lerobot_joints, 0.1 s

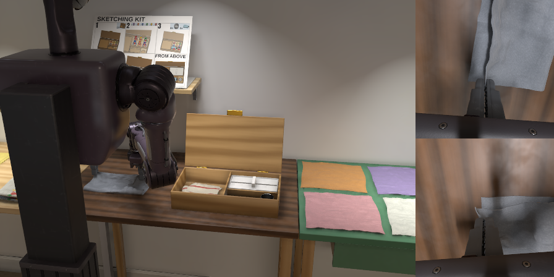R joints 15 -3 -29 80 -4 -87 123, 518 -23 40, 16 0 -99, -99 0 -16, 2. L joints 64 31 -84 70 -74 -19 35, 522 180 42, 0 0 -100, -100 1 0, 2. Torso joints 820. Base. Camera -1003 -557 814, 92 16 -36, 17 -99 -1
{"right_j1.pos": 15.2, "right_j2.pos": -2.8, "right_j3.pos": -28.7, "right_j4.pos": 80.4, "right_j5.pos": -3.8, "right_j6.pos": -86.6, "right_j7.pos": 122.7, "right_grip.pos": 1, "left_j1.pos": 63.6, "left_j2.pos": 30.9, "left_j3.pos": -84.0, "left_j4.pos": 70.2, "left_j5.pos": -74.3, "left_j6.pos": -18.5, "left_j7.pos": 35.2, "left_grip.pos": 1, "t1.pos": 819.5, "forward.pos": 0.0, "left.pos": 0.0, "turn_left.pos": 0.0}

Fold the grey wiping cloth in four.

{"right_j1.pos": 15.1, "right_j2.pos": -2.8, "right_j3.pos": -28.8, "right_j4.pos": 80.0, "right_j5.pos": -3.7, "right_j6.pos": -86.2, "right_j7.pos": 122.7, "right_grip.pos": 1, "left_j1.pos": 63.7, "left_j2.pos": 29.7, "left_j3.pos": -84.3, "left_j4.pos": 67.8, "left_j5.pos": -73.7, "left_j6.pos": -18.2, "left_j7.pos": 34.0, "left_grip.pos": 0, "t1.pos": 819.5, "forward.pos": 0.0, "left.pos": -0.2, "turn_left.pos": 0.0}
